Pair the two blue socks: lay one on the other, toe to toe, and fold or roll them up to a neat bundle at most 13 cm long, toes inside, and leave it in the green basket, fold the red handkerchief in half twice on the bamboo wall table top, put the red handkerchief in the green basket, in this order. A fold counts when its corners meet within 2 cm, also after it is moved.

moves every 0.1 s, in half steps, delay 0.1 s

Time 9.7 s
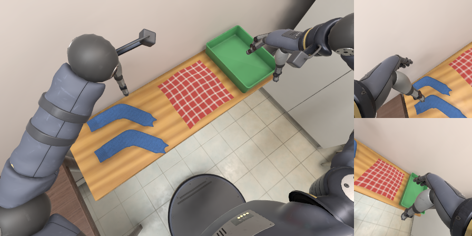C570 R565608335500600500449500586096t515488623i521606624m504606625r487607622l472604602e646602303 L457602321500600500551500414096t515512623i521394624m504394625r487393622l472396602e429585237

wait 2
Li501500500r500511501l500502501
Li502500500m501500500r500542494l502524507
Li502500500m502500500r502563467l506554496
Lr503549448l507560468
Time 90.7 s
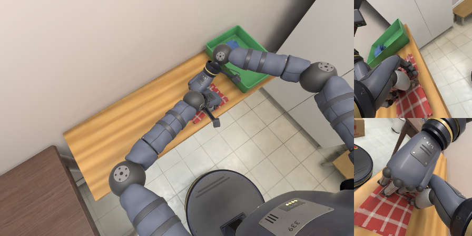C570 R525679342500600500423501436012t515532625i524559626m506559625r490540566l479539559e610617328 L536679327500600500421500438005t515464624i523444625m506443624r490460566l479461559e467620253

Rt502525491i498488496m500488495r500500497l501500497 Lt502486495i499507498m500507498r500500497
Rt502519492i498491496r500500497 Lt502489496i499505498m500505498r500500497l501500497
Rt501512495i499494498m499495498r500500497l501501497 Lt502491497i499504499m500504499r500500497
Rt501508497i499496499m499496499r500500497 Lt501494498i500503499m500503499r500500497l501499498
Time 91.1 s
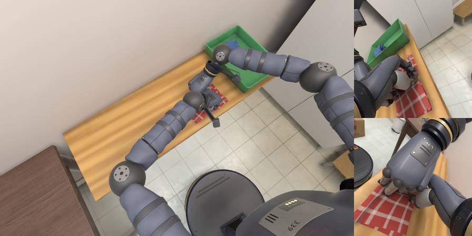C570 R524679342500600500423500436001t516539623i523555624m507554623r490540563l479539557e610617328 L536679328500600501421500438000t515460622i523446624m506445624r490460562l479461556e467620253

Rt500505499i500498500m500498500r500500497l500500498 Lt501498500i500502500m500502500r500500497l500500498
Rt500507498i499497499m500497499r500500497l500500498 Lt501496499l500500498
Rt501517494i499492497m500493497r500501498l500501498 Lt502487496i498506498m499506498r499499499l500499499
Rt502524489i498489495m499489495r500501498l500501498 Lt503478490i498511495m499511495r499499499l500499499
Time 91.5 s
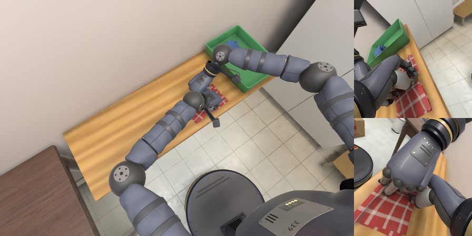C570 R524679342500600500423500436001t516538623i523555624m506554624r490540559l479540554e610617328 L536679328500600501421501438000t515460623i523446625m506445624r491460559l479460553e467620253

Rr500501498 Lt503477490i498512495l500499499
Rt502524489i497489495l500501498 Lt503478490r500499498
Rr500501499 Lm499512495l500499499
Ri498488495r499501499 Lm499513494r500499499l500499499
Lr500499499
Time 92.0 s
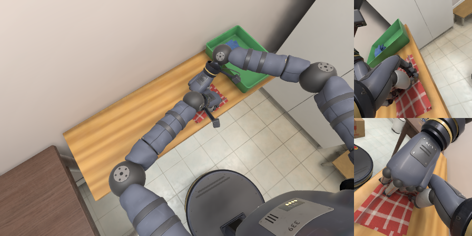C570 R524679342500600500423500436000t516539623i522555624m506553624r490542557l478541551e610617328 L536679327500600501421501438000t516458623i523451623m505445624r490459557l478458552e467620253

Rr500501499 Lt503478490
Lr500499499
Rr500501499 Li497508496
hold
Lt503478489
R500502500 L497500499i498509496
R495480498e502482504 L492480497
R489460494500502500500m500489494e500472506 L486458493t503479490
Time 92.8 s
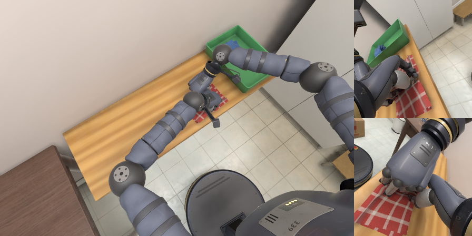C570 R524679342500600500423500436000t516539623i523554624m506553624r490543556l478541551e610617328 L536679327500600500421500438000t515457622i522450624m505445625r490458556l478458551e467620253

R480446482 L480446482t501487495i499506498m500509496r500499499l500500499
R473442472500502500500 L471444471498502501500t501493498i500503499m501506498
R463440461499504503500t502525489 L461440462
R454438456499506503500i497488495m497489495 L454436456499504503500t501490496i500504498m500507497
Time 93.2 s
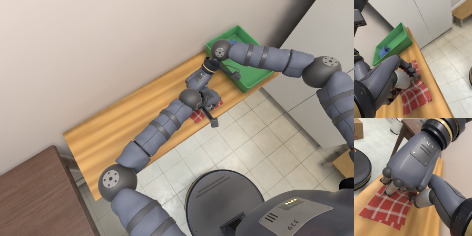C570 R520669339500600500423500437000t517539623i524554624m508553624r490543556l478541551e609611329 L532669323500600500421500439000t516457623i522450624m505446625r490457555l478458551e461615249

R451436453498506501500 L450436451499504503500t501487495i499506498m499509496
R452434450499506503500i497487495e473462498 L450434451496504502500t501484493i498508497m499510495e459462452
R452434450499506503500m498488494e473460498 L452434450496504502500t502481491i497509496m500511494e466462453
R467446462497504503500e481470497 L465446460497504503500t502479490i497510495m500512493e474472463
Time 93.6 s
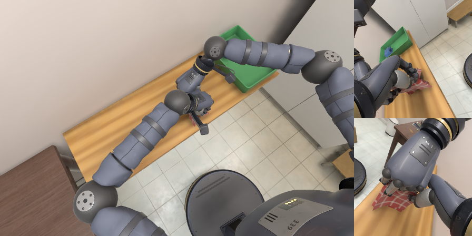C570 R510655329499600499420498440000t516540623i523555625m507553624r490543556l478541551e605604329 L521654313498600499420498441000t516457623i523450624m505446625r490457555l478458550e452607239

R503484490496504506500i498487495 L500484489494504507500t503477489i497511495m499513493e503484507
R536518520495504509500 L536518520490502508500e528494547
R556540538494502511500 L557540539490502508500t502478489e544506566
R562548542493500509500t503526488 L561548544493500509500t503481491i499510496m501511494e552508570
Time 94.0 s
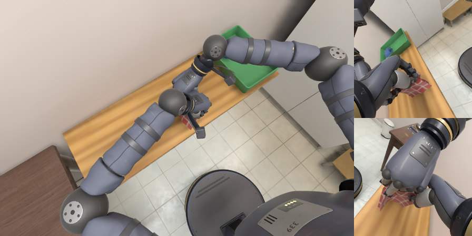C570 R509650325495600496418494443000t515539623i522554625m504552624r490543556l478541551e607602330 L520650310494600496418493443000t515457623i522450624m504446625r490457555l478458550e452603239

R560550541495500509500i498487494 L560550541495500509500t502489496i500506498m502507497
R557550539497500508500 L557550539494500507500t501492497i500504498m501506497
R560550541497500508500 L560550541494500507500t500491497i499505498m500507497
R560550541494500507500 L560550542495500509500
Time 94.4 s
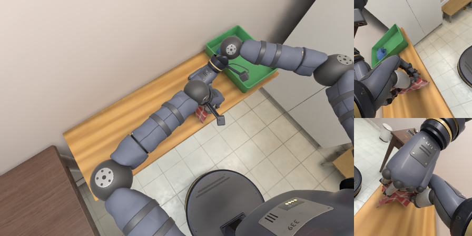C570 R522660334488599491419485444000t515539624i523554625m504552624r490543556l478541551e619612330 L533660319488599491419485443000t516457623i523449625m506446625r490457555l478458550e464606254

R557546539495500509500 L555546540493500509500t500489496i498506498m500508496
R550540534497500508500e530520494 L548540534492500507500
R544534528498500505500 L542534528496500506500t500488495i498507497m499509496
R538528524498502505500 L537528526498500505500t501485494i498508497m499510495
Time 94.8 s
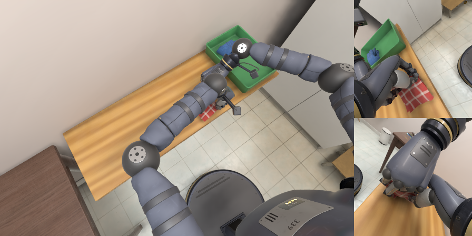C570 R534670343482597487420477444000t515539623i523554625m504552624r490543556l478541551e628619328 L545670327481597487420477445000t516457623i523449625m506446626r490457555l478458550e479610265

R533524523498502505500 L533524523495500504500e554504526
R530520520497500503500 L530520520495498504500t501484493i498509496
R515510511 L515510511t501481492i498510496m500512494
Lt502480490i497511495
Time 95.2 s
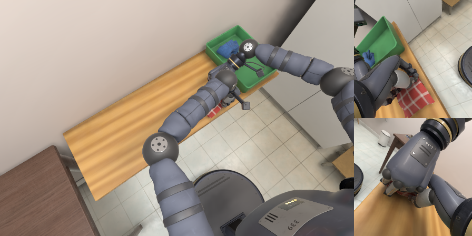C570 R542676348478596484421473445000t515539623i523554625m504552624r490543556l478541551e631622326 L552676333478596484421473445000t516457623i523450625m506446626r490457555l478458550e490611270

R497498499 L497500499t502478490m499513493
Lt501477489i497512494m497514492
hold
Lt502476488i496512494m498515492
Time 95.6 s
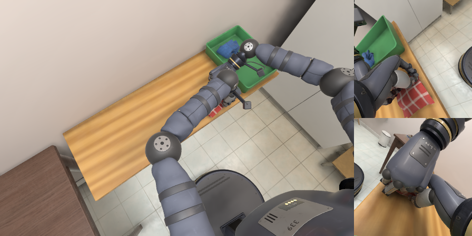C570 R542676348478596484421473445000t515539623i523554625m504552624r490543556l478541551e631622326 L553676333477596484421473445000t517457623i524450625m507446626r490457555l478458550e491612271

Li495510496
Lt502478489
Rt503525489i498488495m501489494 Lt502479490i496511495m502512493r499500501l500500501
R500496500t501512495i500498498m501499498r500499502l500499501 L500496500t501491495i497502498m503505496r500502502l501501502
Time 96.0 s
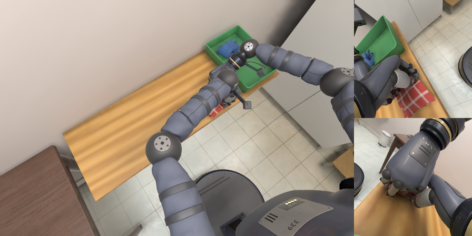C570 R542676348478596484421473445000t515539623i523554625m504552624r490543556l478541551e631622326 L553676333477596484421473445000t516454622i525451625m503448625r490457555l478458550e491612271

R500494500t500489501i501514501m502516501r500499504l501499503 L500494500t499513502i500488501m503489500r500502506l500501504
R500494500t499476501i500520501m501520501r500498508l501498507 L500494500t499525503i499482501m503479501r500503507l501502507
R500494500504500498500t499472501i499520500m501523501 L500492500501500497500t498528503i500483501m502479501r500501507l501502507
R502480504509500490500t500477499i500514499m500514500r500500504 L503476497507500491500t499517501i499486500l501501505
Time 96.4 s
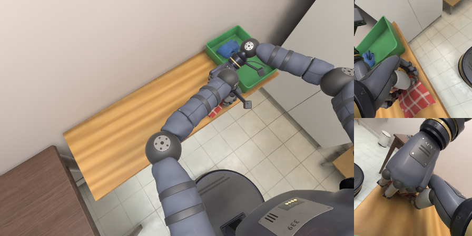C570 R542675348478596484421473445020t515530624i524566626m506566625r490541560l479540554e631622326 L553676333478596484421473445011t516465624i525440626m505438625r490459561l478460555e491611271

R500466506512502482500t500488499i500507500r500500502l500500502 L499458487512500482500t500506500m501496500r500500502l500500503
R500458506511506485500t500499500r500500502l500500502 L479448470513494480500r500500502l500500501
R504458505507512491500t500504501 L457450453514488481500r500500501
R509464496503518497500t500505501 L438458439512486487500e399484433
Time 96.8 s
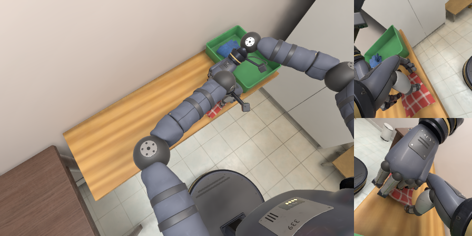C570 R543669350487599491418484445055t515509624i524579625m506579625r490541565l479539559e632616328 L552668330488599492420485442040t515481625i524426626m507425625r490460565l479461560e481610266

R512474487498524505500 L432464433509484490500e405482424
R515490474496534512500 L427468432505482491500e412488417
R519502462494544517500e588500473 L424470436505478491500e419488412
R519506451494548522500e594496466 L418474441502468495500
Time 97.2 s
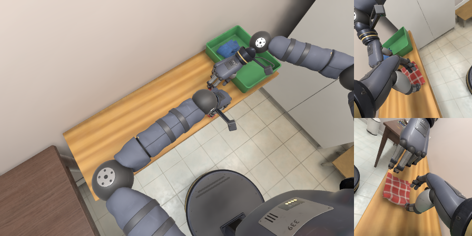C570 R545664347483598494409482462050t515514625i524579626m506579625r490541566l479539560e643613326 L537659317498600499427498431040t515481625i524426626m507425625r490460566l479461560e460607249

R518506449496546521500 L416478448499460498500
R514510455498542522500 L423482458498460501500
R509514464502540521500 L427486465498464501500
R506512472503532518500 L446490474498474501500
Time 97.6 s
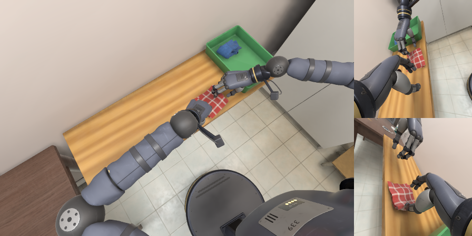C570 R548665337467594500406467495050t515514625i524579626m506579625r490541566l479539560e661612319 L520654305500600500449501414040t515481625i524426626m507425625r490460566l479461560e447604231

R501504476502520514500 L468496485498484501500
R500506478500514511500 L484498493500492500500
R502508484501514508500 L487498494500494500500
R503508486501516508500 L489498494498494501500
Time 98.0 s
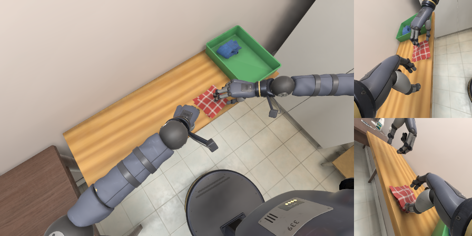C570 R548667332457590508411456511050t515514625i524579626m506579625r490541566l479539560e666613315 L511653301501600500461500408040t515481625i524426626m507425625r490460566l479461560e443604223

R501506487502518510500e518554469 L486496493499494503500
R501508482503520512500e517562461 L491498495501496502500
R504508477503524514500e516574448 L497500499500498500500
R505512474504528516500e513576443
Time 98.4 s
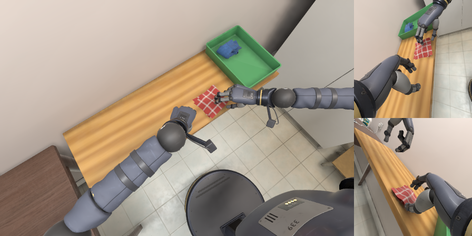C570 R549668329452586515416450522050t515514625i524579626m506579625r490541566l479539560e670626307 L509652300500600500465500406040t515481625i524426626m507425625r490460566l479461560e443603220

R505512476506528515500
R504510477505524513500
R501508482502518510500
hold
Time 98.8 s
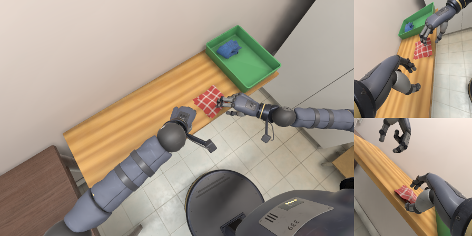C570 R549670324447580528428440536050t515514625i524579626m506579625r490541566l479539560e672642295 L509652300500600500466500406040t515481625i524426626m507425625r490460566l479461560e443603221

hold
L500500500
hold
R503504490500504500500 L501504508500504500500
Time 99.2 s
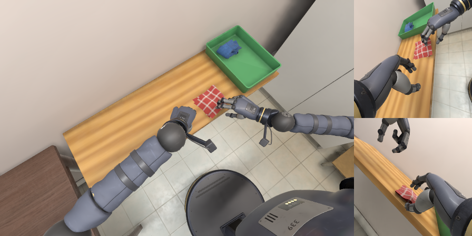C570 R549671323446579530431439538050t515514625i524579626m506579625r490541566l479539560e672645292 L509652300500600500466500406040t515481625i524426626m507425625r490460566l479461560e443603221

R504514472500512500500 L504514531501514502500
R506520461500520500500 L507526553501524502500
R505524459500522500500 L507534566499530503500
R503524464502522499500 L507536571500534504500
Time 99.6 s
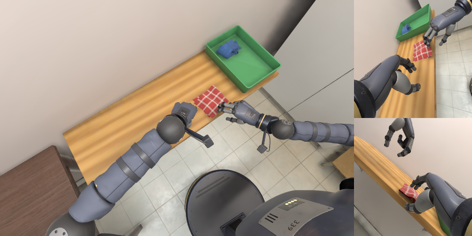C570 R550673318449579534434439544050t515514625i524579626m506579625r490541566l479539560e672651285 L510655306499600500456499410040t515481625i524426626m507425625r490460566l479461560e445605226

R496524474502518499500 L508536572502534504500
R491524482500516500500 L510536572502534504500
R485528489500514500500 L510534573500534504500
R486524493500512500500 L508534568500534504500
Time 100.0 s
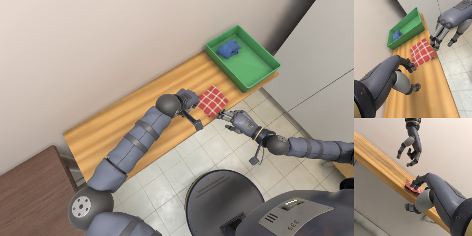C570 R550679312455579541441439553050t515514625i524579626m506579625r490541566l479539560e667662272 L511663322496600500435497424040t515481625i524426626m507425625r490460566l479461560e452609239

L506528558502532504500e545514553
R499502498 L505526543502526504500
L504522531
L501526519
